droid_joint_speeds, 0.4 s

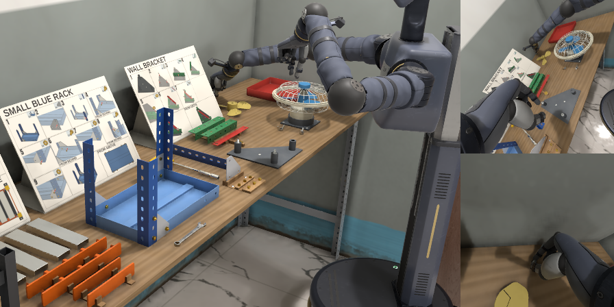R joints 76 42 -88 48 49 -58 84, 720 -495 821, 17 6 -98, 50 -87 3, 0, tips 15 38 124, 16 56 125, 6 44 72, -10 40 64, -21 39 57. L joints 96 52 -59 121 104 -82 14, 410 121 1123, 0 0 -100, -50 87 0, 8, tips 15 -30 124, 15 -64 126, 6 -44 74, -10 -40 66, -22 -39 60. Torso joints 635. Base. Camera 464 2002 1638, 6 -92 -39, -99 -9 5

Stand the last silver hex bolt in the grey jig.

[0.04, 0.02, 0.02, 0.04, 0.00, -0.07, -0.01, 1.00, 0.002, 0.003, -0.001, 0.001, -0.004, -0.001, 0.000, 0.001, -0.010, 0.000, 0.000, -0.006, 0.001, 0.002, -0.006, 0.00, 0.00, 0.00, 0.00, 0.00, 0.00, 0.00, 0.91, 0.000, 0.000, 0.000, 0.000, 0.000, 0.000, 0.000, 0.000, 0.000, 0.000, 0.000, 0.000, 0.000, 0.000, 0.000, 0.000, 0.000, 0.000, 0.000]
